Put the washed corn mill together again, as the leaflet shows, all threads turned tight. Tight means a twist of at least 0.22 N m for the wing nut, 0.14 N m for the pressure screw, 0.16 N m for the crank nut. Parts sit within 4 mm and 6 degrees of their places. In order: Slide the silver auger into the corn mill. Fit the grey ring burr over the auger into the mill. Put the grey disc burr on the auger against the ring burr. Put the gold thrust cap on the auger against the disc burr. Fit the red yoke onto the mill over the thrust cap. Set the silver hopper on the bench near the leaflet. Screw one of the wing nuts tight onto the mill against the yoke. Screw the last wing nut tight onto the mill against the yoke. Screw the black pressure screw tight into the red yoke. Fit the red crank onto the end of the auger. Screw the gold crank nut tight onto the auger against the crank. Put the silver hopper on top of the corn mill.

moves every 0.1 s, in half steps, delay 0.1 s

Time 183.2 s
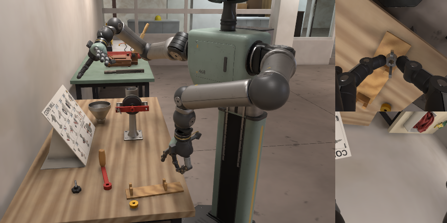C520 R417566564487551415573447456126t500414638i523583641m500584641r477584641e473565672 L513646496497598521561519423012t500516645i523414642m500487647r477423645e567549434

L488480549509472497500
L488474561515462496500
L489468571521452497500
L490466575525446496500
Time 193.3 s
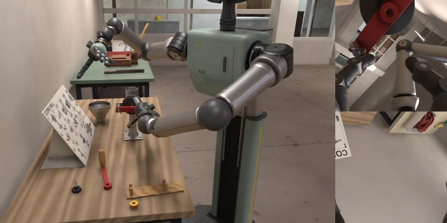C520 R417566564487551415573447456126t500414638i523583641m500584641r477584641e473565672 L471609579482496598436425485037t500529645i523399631m500474647r477402634e538576460

L525536508513500419500r500497497
L515550506513500417500m500497500r500497497
L504554503513500419500i500498498m500495501r500497497
L490554498513500419500e507536521
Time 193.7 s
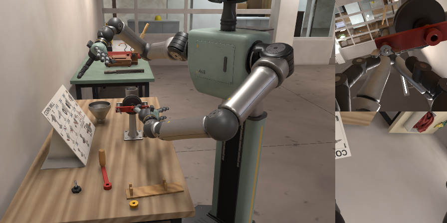C520 R417566564486551415573447456126t500414638i523583641m500584641r477584641e473565672 L475617580481498598404478481033t500529645i523399631m500478645r477401633e543585460

L481548495513500419500i500497497m500495501
L475534494511500419500m500497501
L472522496511500419500r500496496
L476504496513498419500m500502500
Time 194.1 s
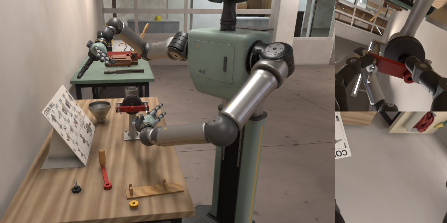C520 R417566564486551415573447456126t500414638i523583641m500584641r477584641e473565672 L471627579481502598410540482043t500529645i523399631m500468647r477400632e544592464

L484488498512498421500m500505499
L496476499513500419500m500506499
L510468502513500419500m500505499
L519462505513498419500m500503500
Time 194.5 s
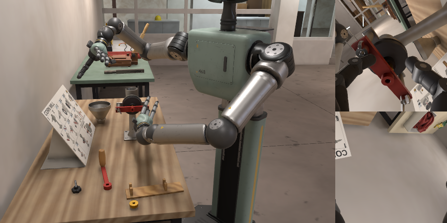C520 R417566564486551415573447456126t500414638i523583641m500584641r477584641e473565672 L469626579483504599450586488035t500529645i523399631m500475646r477400631e545595467

L541468512513500417500e522514491
L555480513513500419500m500495501
L561492512513502419500m500494501
L557504509513502419500m500494501
